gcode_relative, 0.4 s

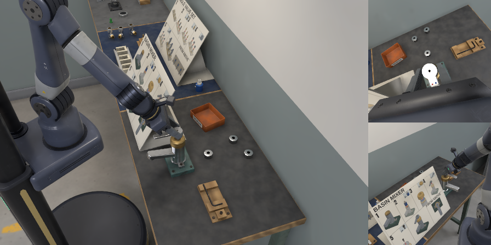R 305 -352 1056, 50 -34 -79, -56 -83 0, 39. Base. Camera -256 -941 1870, 51 51 -69, 70 -72 -1

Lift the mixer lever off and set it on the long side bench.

G91 G1 X-34.5 Y-41.5 Z-4.4 A1.1 B1.8 C-6.1 S29.6
